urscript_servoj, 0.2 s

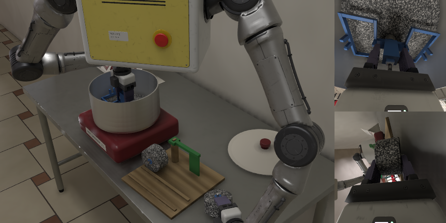R joints -32 32 -70 58 -134 -78 62, -61 -219 46, 85 47 -23, -20 -11 -97, 51. L joints 10 45 -52 120 34 -88 20, 301 220 187, 0 0 -100, -60 -80 0, 48. Torso joints 535. Base. Camera -942 -331 987, 80 25 -55, 27 -96 -4
servoj([-0.5559, 0.5525, -1.2258, 1.0193, -2.3350, -1.3598, 1.0819]) # right
rq_move(117) # right
servoj([0.1712, 0.7814, -0.9053, 2.0892, 0.5946, -1.5357, 0.3413]) # left
rq_move(125) # left
set_torso([0.535])
set_base([0.000, 0.000, 0.0000])

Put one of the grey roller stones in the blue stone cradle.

servoj([-0.5596, 0.5590, -1.2253, 1.0322, -2.3355, -1.3595, 1.0770]) # right
rq_move(144) # right
servoj([0.1710, 0.7807, -0.9057, 2.0882, 0.5940, -1.5351, 0.3412]) # left
set_base([0.000, 0.000, 0.0002])
